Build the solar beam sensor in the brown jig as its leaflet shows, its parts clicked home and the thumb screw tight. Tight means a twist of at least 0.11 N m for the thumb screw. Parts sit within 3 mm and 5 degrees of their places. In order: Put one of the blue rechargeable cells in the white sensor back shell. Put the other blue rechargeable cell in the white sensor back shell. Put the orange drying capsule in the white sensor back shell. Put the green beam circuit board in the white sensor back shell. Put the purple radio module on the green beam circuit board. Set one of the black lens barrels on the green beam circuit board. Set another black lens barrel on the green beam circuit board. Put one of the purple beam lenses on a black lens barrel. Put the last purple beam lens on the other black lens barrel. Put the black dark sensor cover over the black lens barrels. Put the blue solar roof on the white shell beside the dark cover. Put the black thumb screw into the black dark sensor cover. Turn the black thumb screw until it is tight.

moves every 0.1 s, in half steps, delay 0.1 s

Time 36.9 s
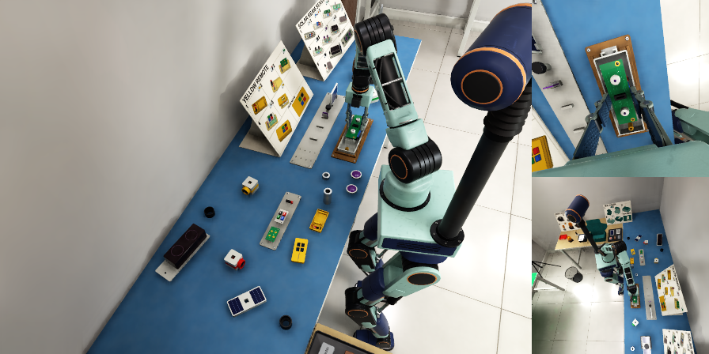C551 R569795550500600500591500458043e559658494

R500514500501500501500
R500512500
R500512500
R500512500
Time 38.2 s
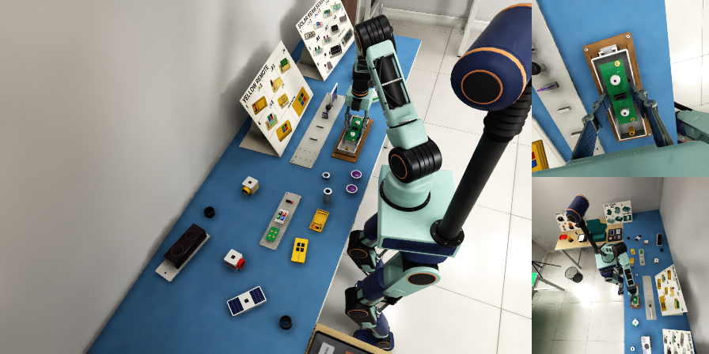C551 R569798550499600500591501458052e560659496

R497458503500504500484
R484460515500528500500
R466472531500554500500
R455488543499572499500
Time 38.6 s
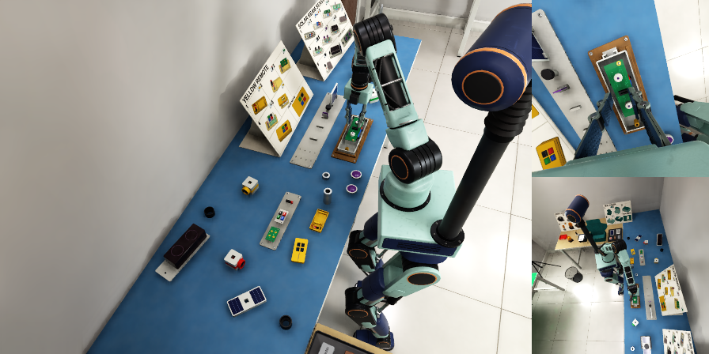C551 R566790554500600501580501440036e556657492

R450496549500582500500
R447500552500584500500
R446500553500586500500
R447502552501586501500
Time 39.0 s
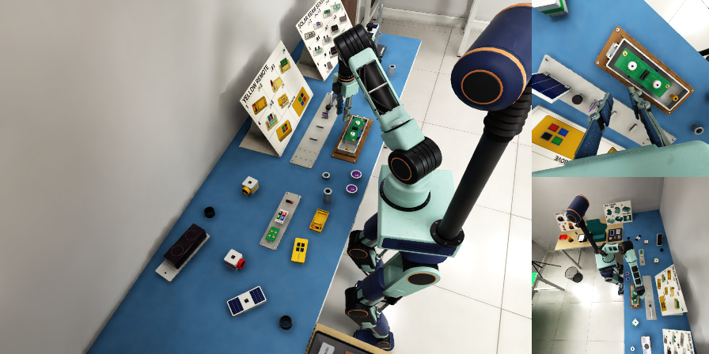C551 R555789565500600500529499404036e544667495

R447502552501586501500
R455502546501576501500
R462504539501564501500
R473506527501546501500
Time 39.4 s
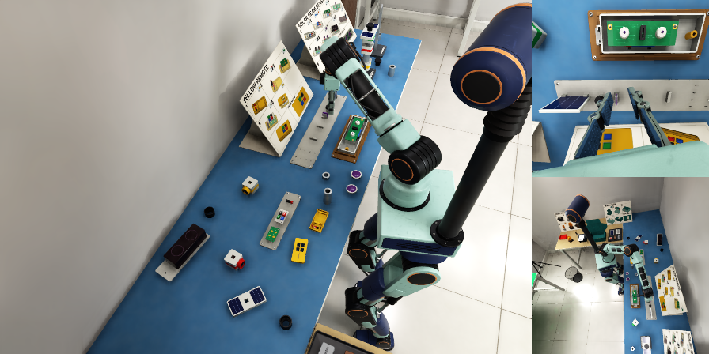C551 R546789575500600500477500403036e538676497

R481508518501528501500
R492506509500514500500
hold
hold
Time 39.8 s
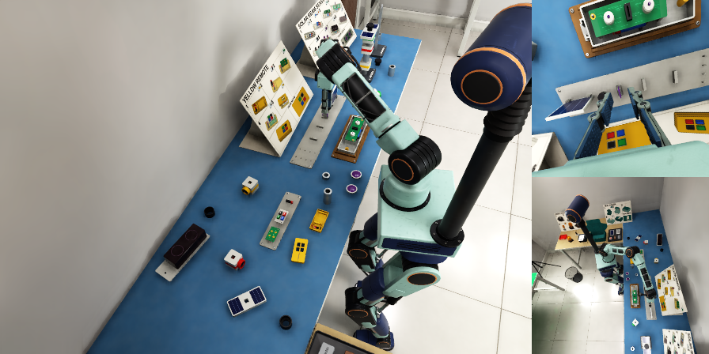C551 R542791578500600499458500409036e536682499

R500498500
hold
hold
hold
R496518504503500500488
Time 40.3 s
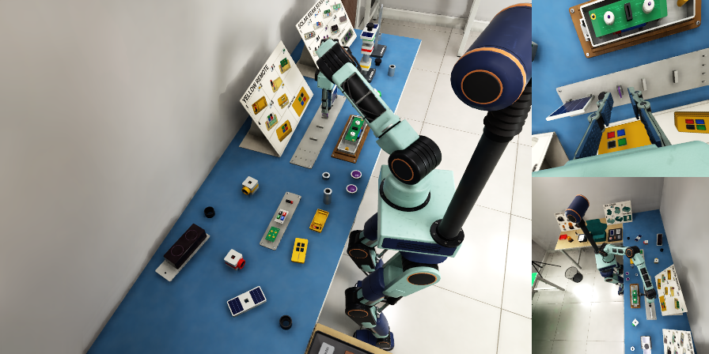C551 R542791578500600500459500409036e536682499

R492534509
R492536506
R499532501
R500524500
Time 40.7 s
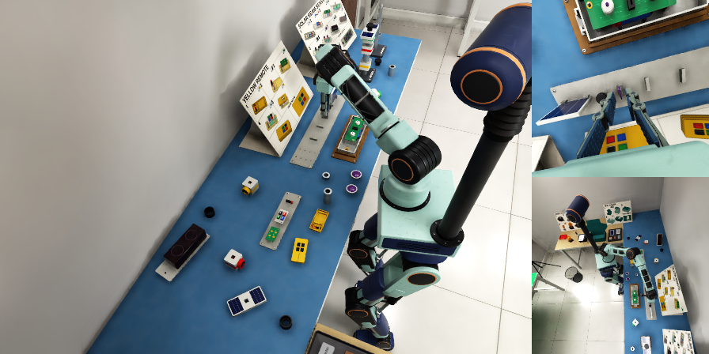C551 R541797579500600501459501409024e536686501

R500518500
R500510500500498500500
hold
hold
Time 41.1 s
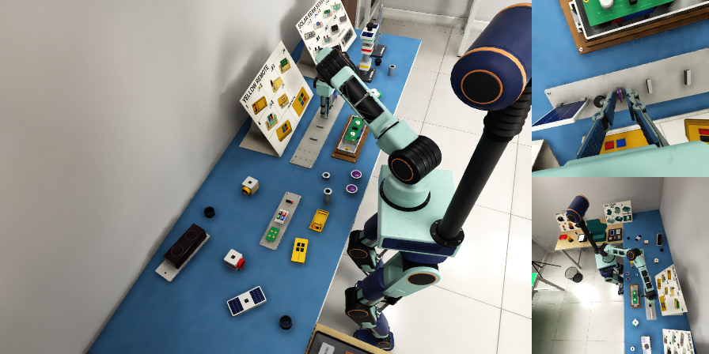C551 R541800579500600501459501409024e536688502

R500500500500500500476
hold
hold
hold
hold
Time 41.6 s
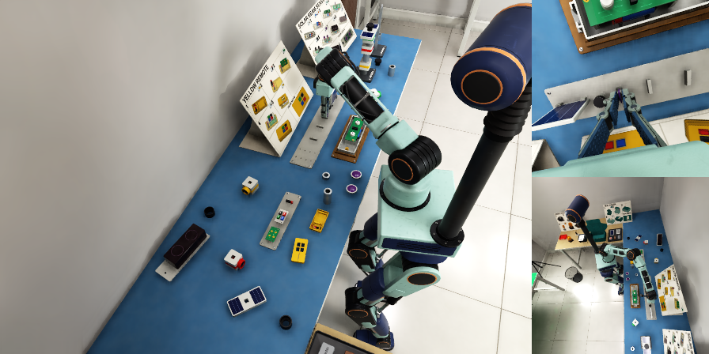C551 R541800579500600501459501409007e536688502

hold
hold
hold
R500486500
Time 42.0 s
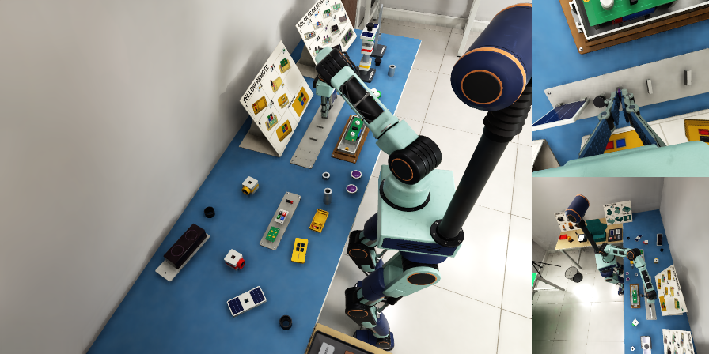C551 R541800579500600501459501409007e536688502

R501468499
R511444491e498464482
R524434476
R546448453500502500500
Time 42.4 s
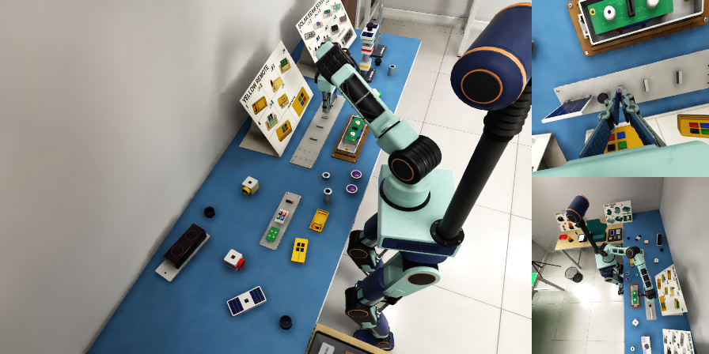C551 R544790577500600501459501409007e536680498

R569472433
R579490423
R579498426
R569502433
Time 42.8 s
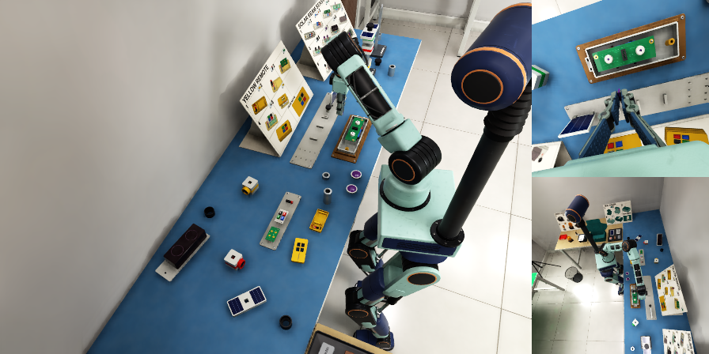C551 R559786561499600502459502409007e540665490

R560504443
R543508458497502497500
R527508476
R512506490
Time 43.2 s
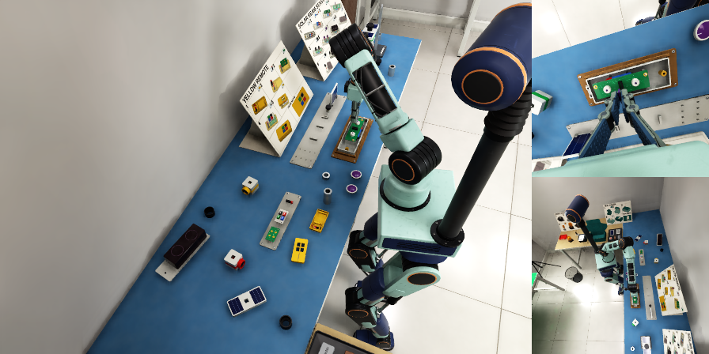C551 R569787551500600501458501409007e543661488

R503502497500500500500
hold
R500500500
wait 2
R499508499
R500516497499500501500
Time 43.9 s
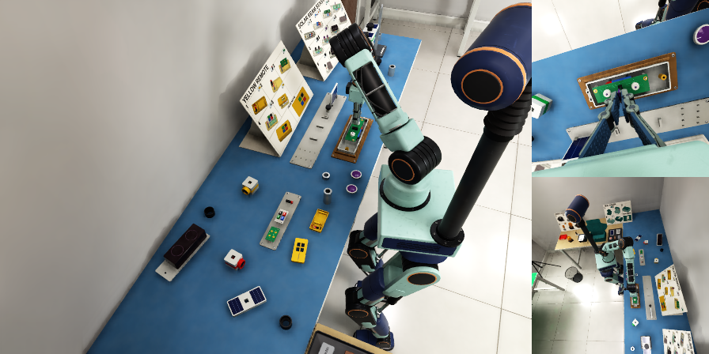C551 R569788551500600501458501409007e543661489

R501518499
R500516500
R500514500
R500514500
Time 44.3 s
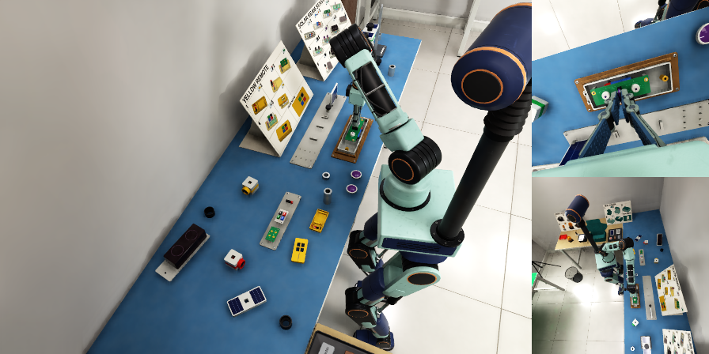C551 R569791551500600500458500409007e544662490

R500514500
R500518500
R500520500
R500518500
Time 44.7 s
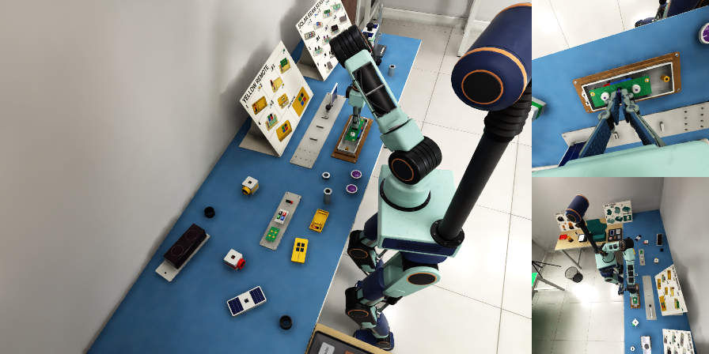C551 R569793551499600500458500409007e544663491

R500516500
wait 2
R500510500
R500502500499500499511
hold
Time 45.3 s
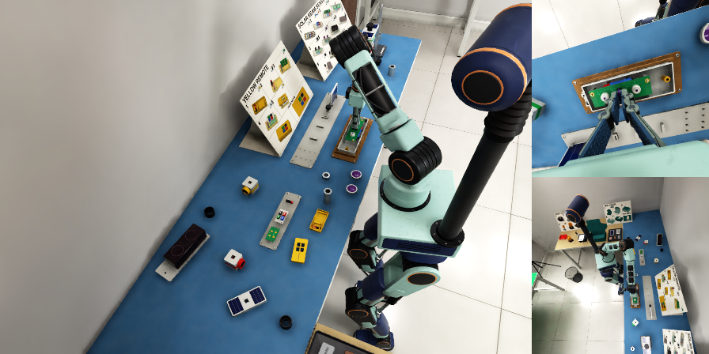C551 R569793551500600500458500409007e543664491

hold
hold
R500494500
R500476500
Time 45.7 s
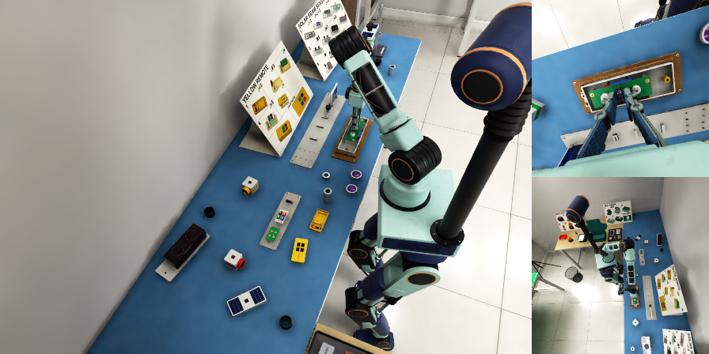C551 R569793551500600500458500409018e543663491

R497460494500500500538
R479468464500492500500
R459488430500484500500
R446496408500478500500
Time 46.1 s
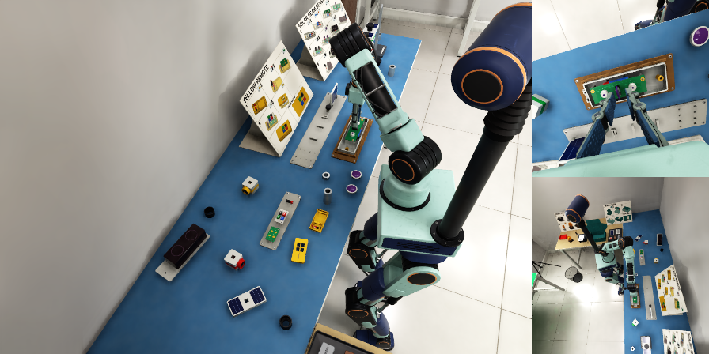C551 R566787545500600500462500408037e542656483

R443498396500474500500
R440498394500474500500
R438498392497474500500
R438498392497474500500
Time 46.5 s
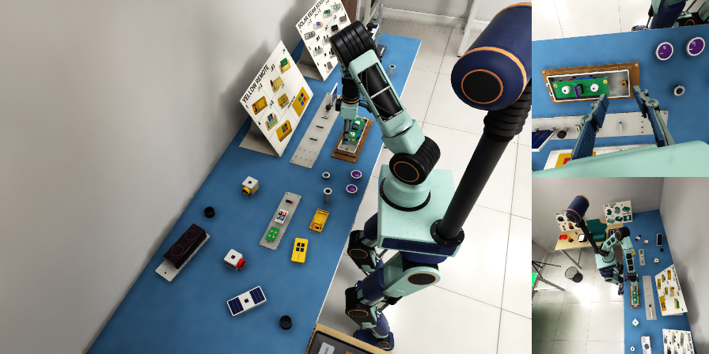C551 R553787523500600501480501402056e541647467

R438500392499474499500
R440500394499474499500
R439498395497474500500
R439498395499474501500
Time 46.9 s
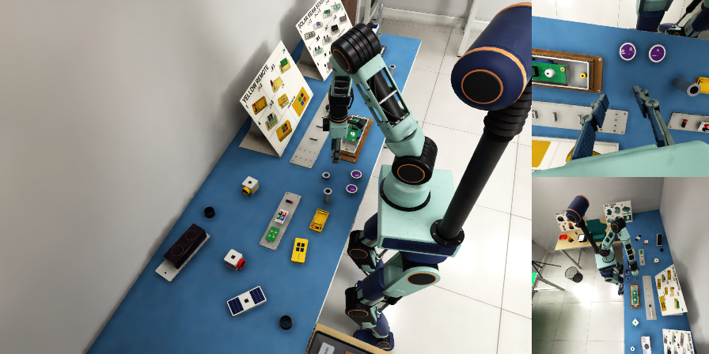C551 R541786502500600501498501400056e541642455

R440498391499474501500
R443498391497474500500
R444500389497474500500
R448500388499474501500
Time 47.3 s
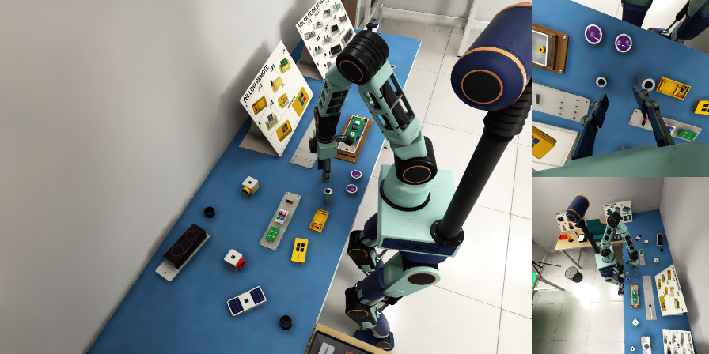C551 R526786476500600500520500402056e542638436

R454500385499474501500
R459502384499474501500
R463504383497474500500
R466504383497474500500
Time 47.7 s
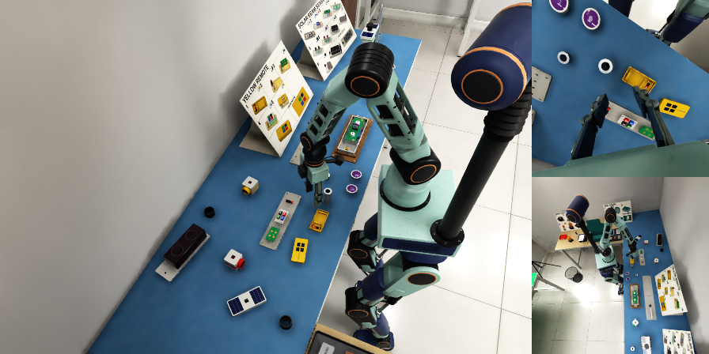C551 R517786454500600501537501407056e543637426

R469504382497476500500
R470504381499476501500
R472504380499474501500
R472504380497474500500
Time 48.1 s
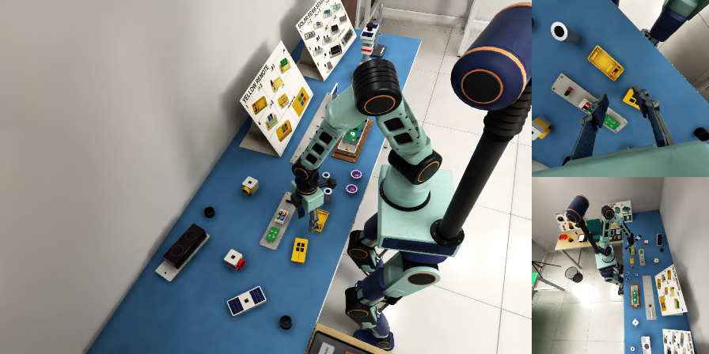C551 R509787425500600501556501417056e546639408

R469504380497474500500
R469504380497474500500
R472504382499474501500
R472506382499474501500
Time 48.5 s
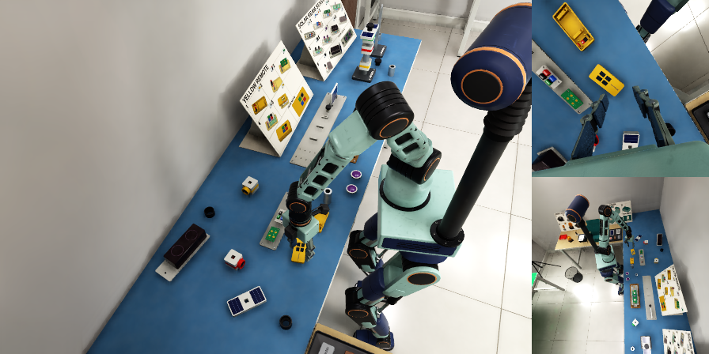C551 R502788399500600500571500430056e547644395

R473506381497474500500
R470506378497474500500
R471504384499474501500
R475506396499476501500
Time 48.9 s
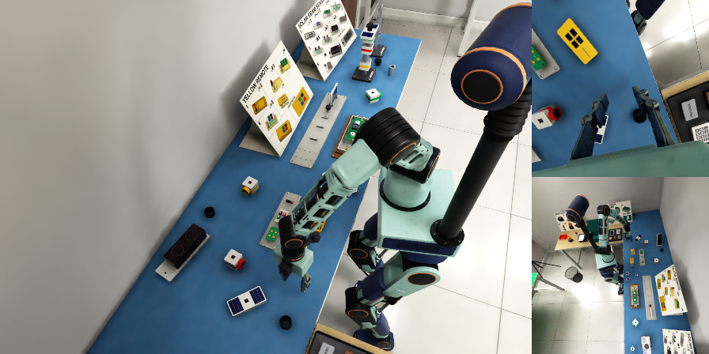C551 R495790373500600500584500445056e547651383

R479508413499482501500
R483508438497488500500
R490508461497492500500
R495506482499496501500
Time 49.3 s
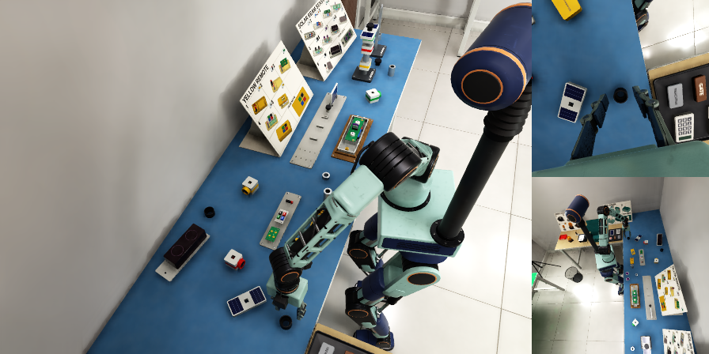C551 R491791356500600500590500456056e546657376

hold
hold
hold
hold
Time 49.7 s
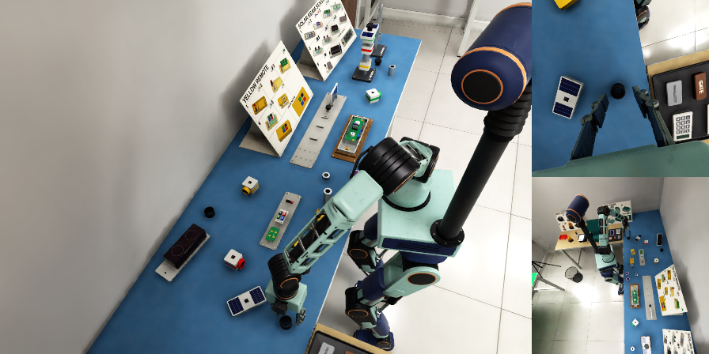C551 R491792355500600500590500457056e546657376

R490522499
R483544498
R487546499
R496532499500498500500
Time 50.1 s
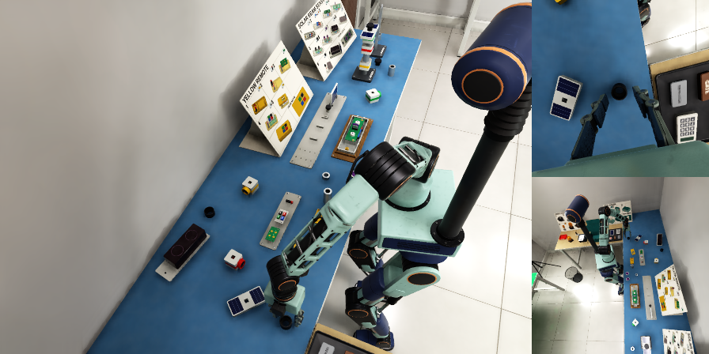C551 R488798355500600500590500457056e542662374

R500522500
R499518501
R499510501
hold
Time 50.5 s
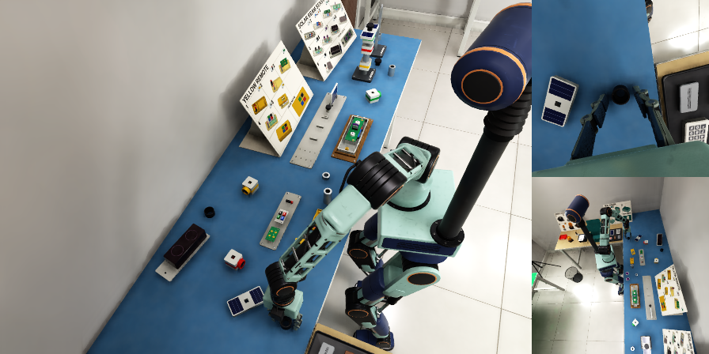C551 R488802355500600500591500458056e541664373

hold
R501500499500500500470
hold
hold
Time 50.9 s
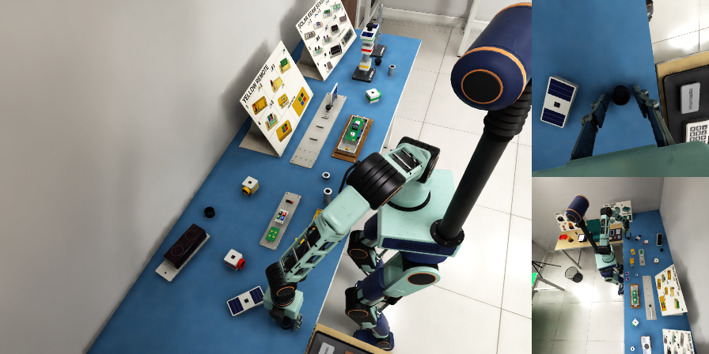C551 R488803354500600500591500458049e540664373

hold
hold
hold
hold
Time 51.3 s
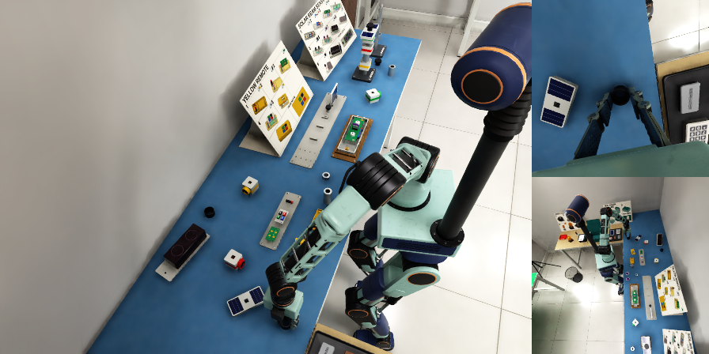C551 R488803354500600500591500458037e540664373

hold
R500492500
R502480504
R505454518
R509434541
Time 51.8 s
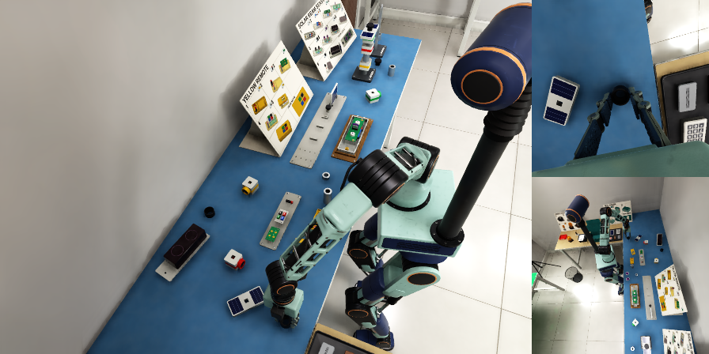C551 R489798356500600500591500458036e543660375

R519440571
R527458601
R529478613
R531490618
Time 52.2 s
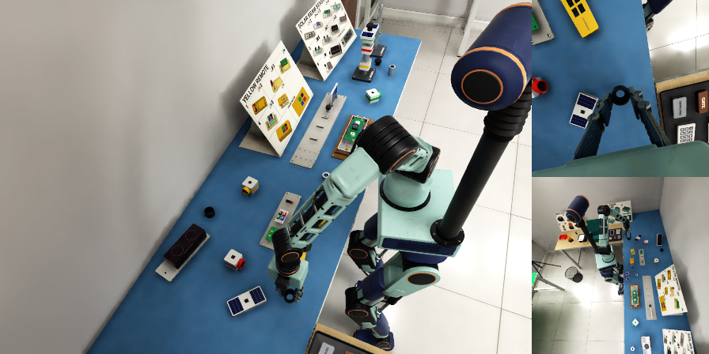C551 R494788376499600499591500458037e547648388

R532496616
R532496619
R531496618
R532498616
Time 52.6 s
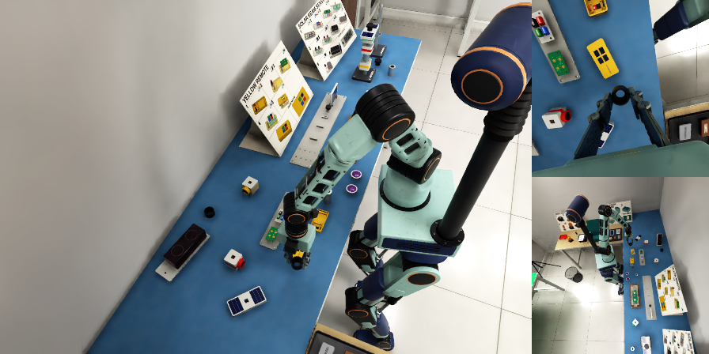C551 R502787401499600499591500458036e546641402

R532498619
R531496618
R531496618
R531498618
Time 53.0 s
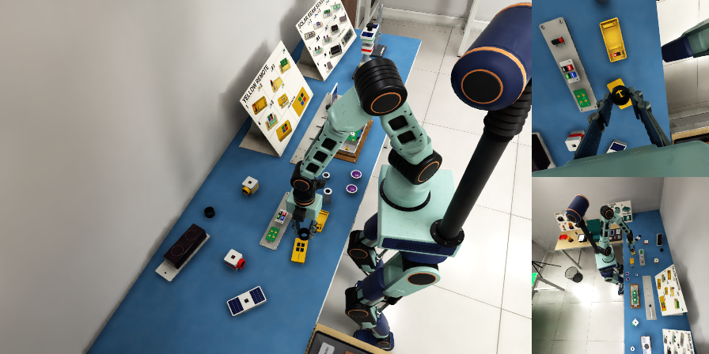C551 R509786427500600499591500458036e546637417

R531498620
R532496619
R535496619
R535498619
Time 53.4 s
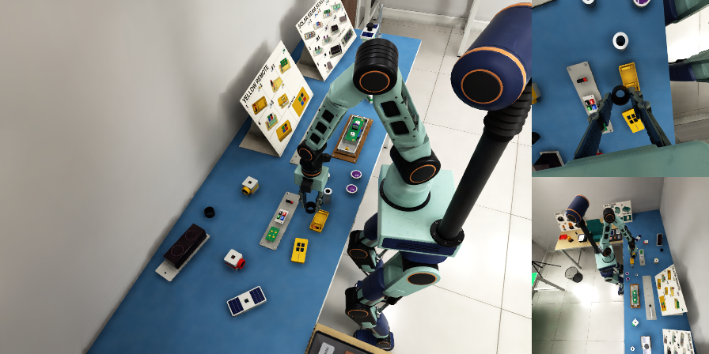C551 R517785453500600499591500458036e547635432

R538500616
R544500616
R549500612
R553500611
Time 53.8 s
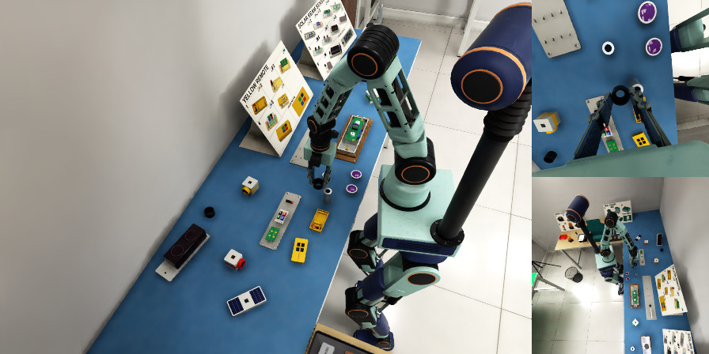C551 R527785477499600499591500458036e548636445

R557502609
R560504609503500497500
R562502608
R561502605
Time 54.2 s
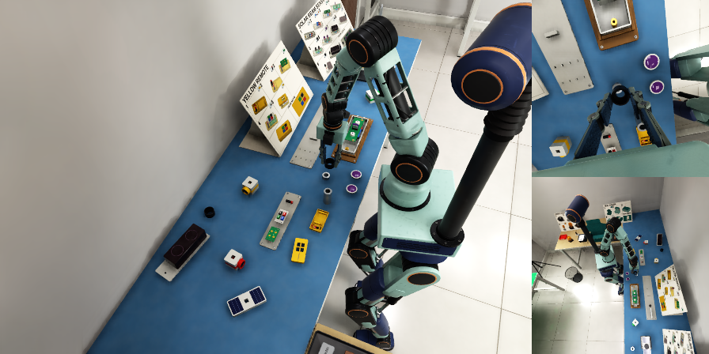C551 R540785501500600499591499458036e550639459

R561502605
R563502606
R561504605
R561504602
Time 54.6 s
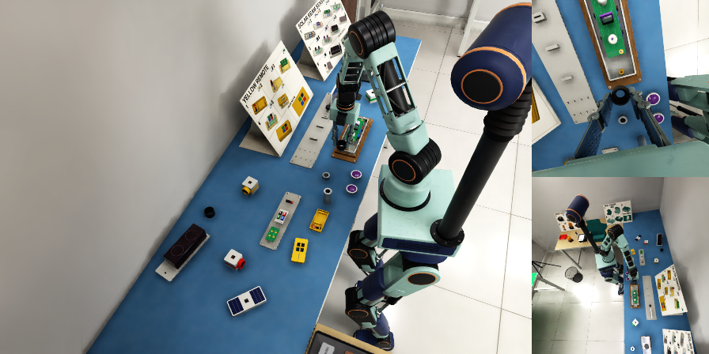C551 R554786524500600499591499458036e553644474

R554504592
R545506576
R531508552
R520510534
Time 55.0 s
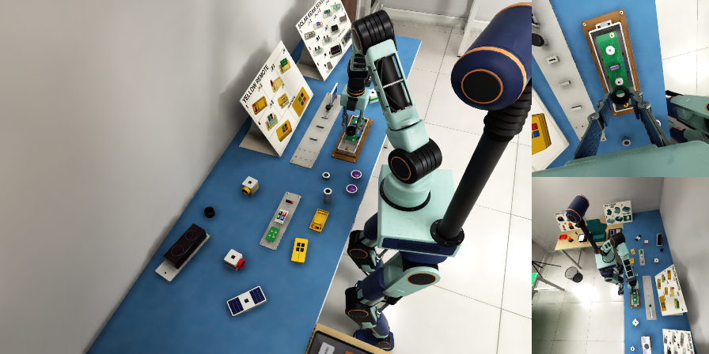C551 R564787540500600499591499458036e556650485

R509506517
hold
hold
hold
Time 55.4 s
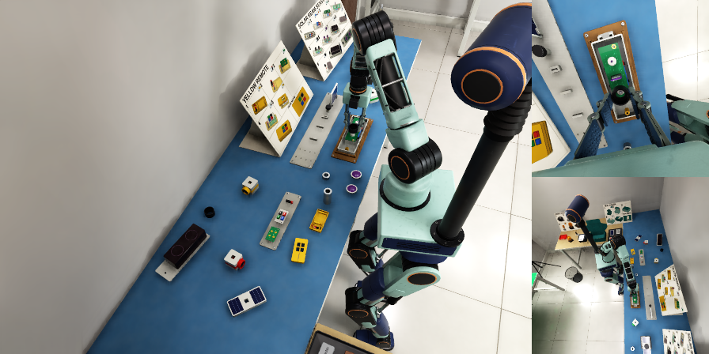C551 R565788543500600500591500458037e557651486

hold
R500508500
R500516497
R500520497
R500518500
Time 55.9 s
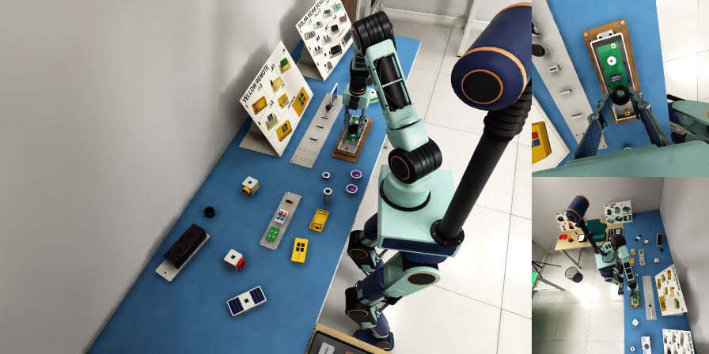C551 R565790542500600500591500458037e557652488

R500516500
R500514500501502501500
R500512500
R500512500
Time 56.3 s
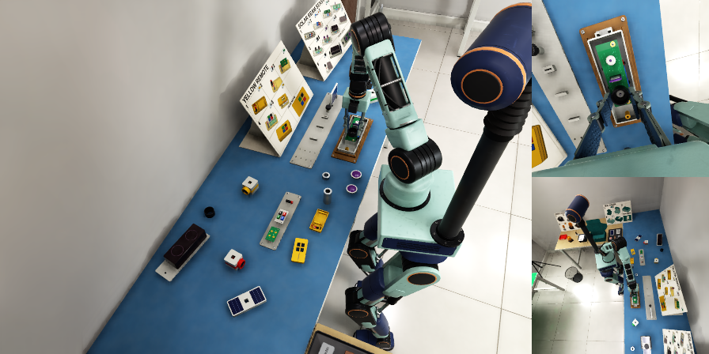C551 R565794542500600500590500457037e557654489

hold
R500506500
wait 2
R500504500
R500502500500498500510
